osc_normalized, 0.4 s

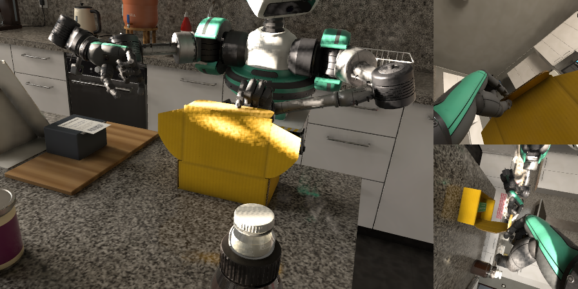R 605 -194 219, 57 63 -53, -72 69 5, 23, tips 15 20 124, 15 73 125, 7 44 74, -10 40 66, -21 39 60. L 546 55 202, 98 4 -20, -20 1 -98, 0, tips 15 -42 124, 16 -61 126, 6 -45 63, -10 -42 56, -22 -41 51. Base. Camera 1341 289 474, -86 -31 -40, -36 93 5

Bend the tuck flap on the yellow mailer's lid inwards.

[0.005, 0.049, -0.036, 0.000, 0.000, 0.000, 0.53, 0.000, 0.000, 0.000, 0.000, 0.000, 0.000, 0.000, 0.000, 0.000, 0.000, 0.000, 0.000, 0.000, 0.000, 0.000, 0.008, 0.006, 0.141, -0.019, 0.378, 0.008, 0.69, -0.001, 0.100, 0.001, -0.007, -0.100, -0.009, 0.000, 0.009, 0.027, 0.003, 0.003, 0.022, 0.002, 0.007, 0.027, 0.000, 0.000, 0.000]
